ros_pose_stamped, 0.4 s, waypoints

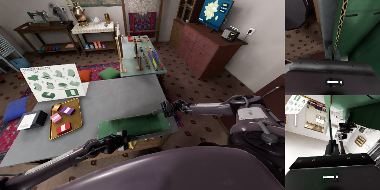R 402 -172 931, -5 100 1, -91 -4 -42, 2. L 319 19 814, 27 -52 -81, 93 -8 36, 3. Base. Head -15 52. Camera 119 -7 1521, 60 -17 -78, -26 -97 1
right_pose: {position: {x: 0.4017, y: -0.1715, z: 0.9305}, orientation: {x: -0.603, y: 0.363, z: 0.397, w: 0.589}}
right_gripper: {position: 0.0020}
left_pose: {position: {x: 0.3191, y: 0.0188, z: 0.8138}, orientation: {x: 0.731, y: 0.609, z: -0.065, w: 0.299}}
left_gripper: {position: 0.0026}
base: {forward: 0.0000, left: 0.0000, turn_left: 0.000}
head: {pan: -0.263, tilt: 0.901}

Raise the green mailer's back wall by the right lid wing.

right_pose: {position: {x: 0.4427, y: -0.1759, z: 0.9427}, orientation: {x: -0.507, y: 0.457, z: 0.459, w: 0.569}}
right_gripper: {position: 0.0000}
left_pose: {position: {x: 0.3202, y: 0.0188, z: 0.8137}, orientation: {x: 0.727, y: 0.613, z: -0.068, w: 0.301}}
left_gripper: {position: 0.0000}
base: {forward: 0.0000, left: 0.0002, turn_left: 0.000}
